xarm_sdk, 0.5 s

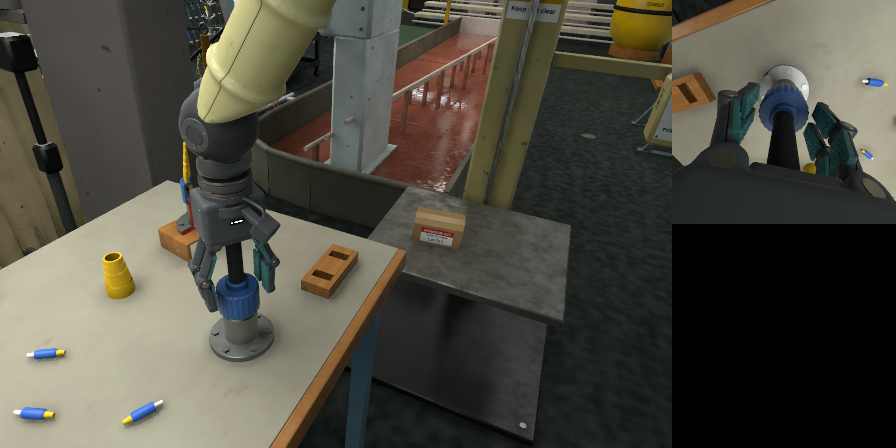R 784 -232 104, 1 -1 -100, 22 97 0, 69. Camera 346 19 513, 60 -60 -53, -69 -72 4
arm.set_servo_cartesian([783.8, -231.5, 104.1, -179.8, 0.4, 167.1])
arm.set_gripper_position(527)

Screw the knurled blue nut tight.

arm.set_servo_cartesian([783.6, -232.6, 102.6, -179.7, 0.4, 226.6])
arm.set_gripper_position(531)
